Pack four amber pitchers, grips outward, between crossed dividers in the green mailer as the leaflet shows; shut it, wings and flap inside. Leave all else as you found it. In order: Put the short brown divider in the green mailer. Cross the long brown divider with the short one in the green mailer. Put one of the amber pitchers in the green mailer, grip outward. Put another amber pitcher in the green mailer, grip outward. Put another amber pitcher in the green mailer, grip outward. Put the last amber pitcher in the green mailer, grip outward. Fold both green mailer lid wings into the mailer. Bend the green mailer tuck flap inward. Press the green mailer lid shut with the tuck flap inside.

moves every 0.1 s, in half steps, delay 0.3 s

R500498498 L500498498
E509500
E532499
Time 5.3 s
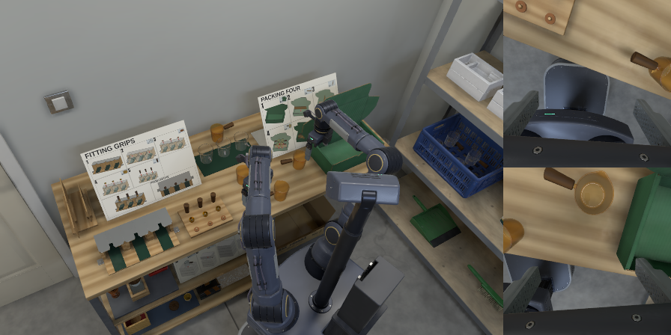C551 R581824539500600500570500571110e621759472 L518824480500600500570500571110e515758402

L500500496 E565498
R500498496 E599496
E626495
E641495
E643495
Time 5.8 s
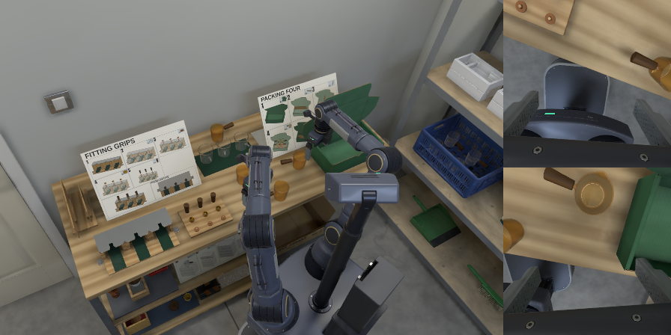C551 R581824539500600500570500571110e620759472 L518824480500600500570500571110e515758402

E630496
E605496
E570498
hold
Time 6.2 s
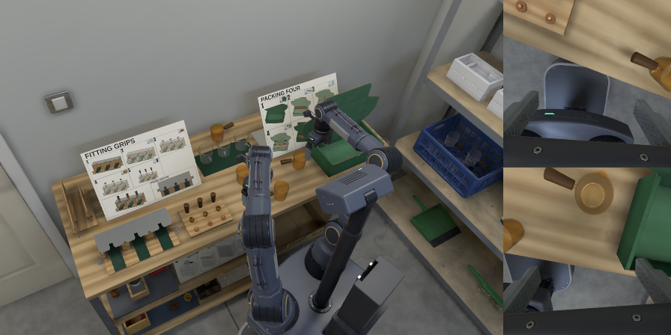C551 R581824539500600500570500571110e621759472 L518824480500600500570500571110e515758402

hold
hold
hold
hold
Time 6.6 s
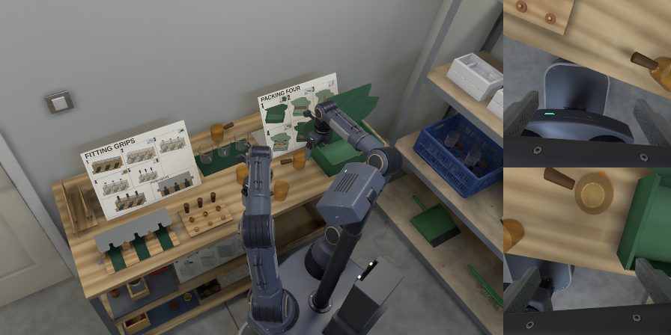C551 R581824539500600500570500571110e621759472 L518824480500600500570500571110e515758402

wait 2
R501494497 L501494497
R501484497e500486500 L501484497e500486500
R501470497e500470500 L501472497e500470500
R501458497e500458500 L501460497e500458500
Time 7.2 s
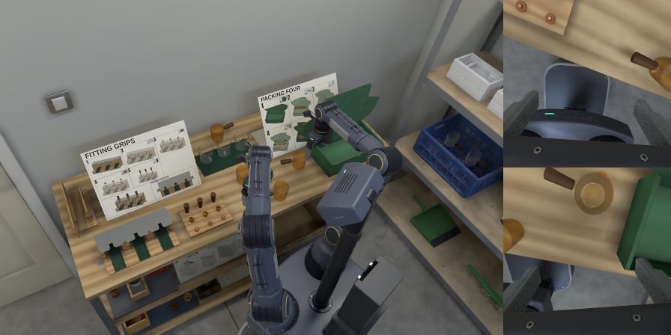C551 R581824539500600500570500571110e621759472 L518823480500600500570500571110e515758402

R501452497e500458500 L501452497e500456500
R501444497e500456500 L501444497e500456500
R500448496e500458500 L501448497e500456500
R500454496e500458500 L500454496e500458500
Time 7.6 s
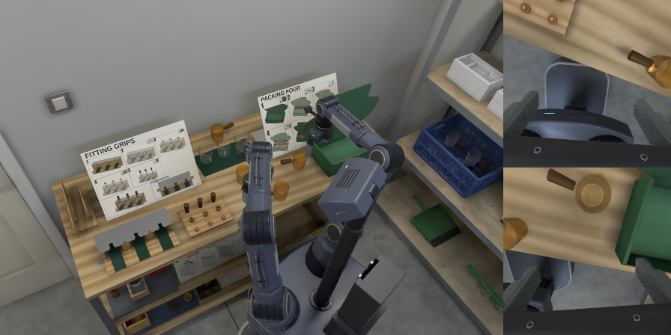C551 R581817539500600500570500571110e621754472 L518817480500600500570500571110e515753402

R499456498e500458500 L498458497e500458500
R499456498e498458501 L499458498e500458500
R501454497e500456500 L501454497e500456500
R501456497e500456500 L501454497e500456500
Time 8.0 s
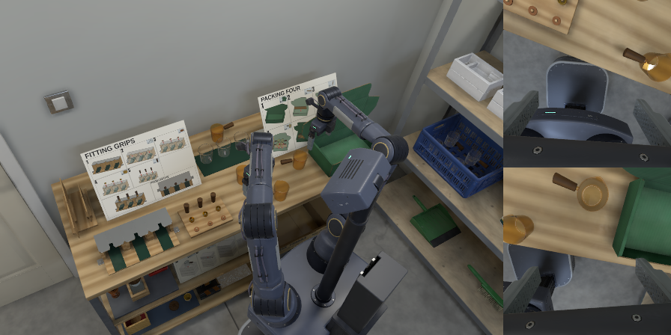C551 R581806539500600500570500571110e621742472 L518806480500600500570500571110e515741402

R501456497e500456500 L501456497e500456500
R500456496e500456500 L501456497e500456500
R500454496e500456500 L500454496e500456500
R500456496e500458500 L500458496e500458500
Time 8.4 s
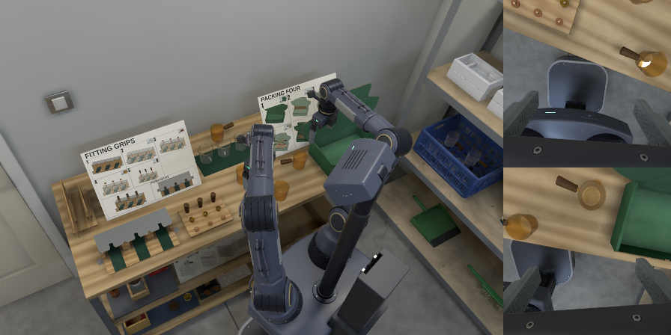C551 R581797539500600500570500571110e621733472 L518796480500600500570500571110e515732402

R501456497e500458500 L501458497e500458500
R501458497e500458500 L501460497e498458501
R501466497e498458501 L501468497e498458501
R501478497e498468501 L500478496e498468501
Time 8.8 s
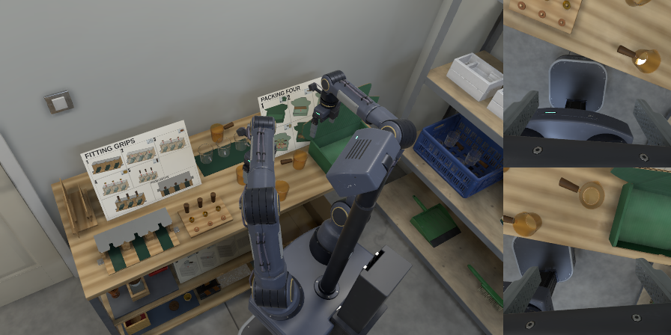C551 R581788539500600500570500571110e621724472 L518787480500600500570500571110e515723402

hold
hold
L501498497
R498496497
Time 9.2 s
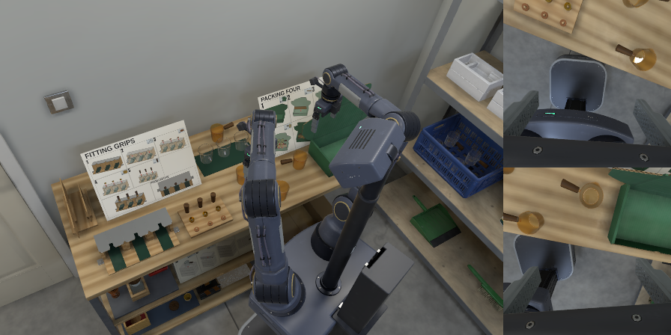C551 R581783539500600500570500571110e621718472 L518783480500600500570500571110e515717402

hold
R498498494498500501460 L494500494500500500460
R491502486494500506460 L478506488501500502460
R483506477489500512460 L456514478504500502460
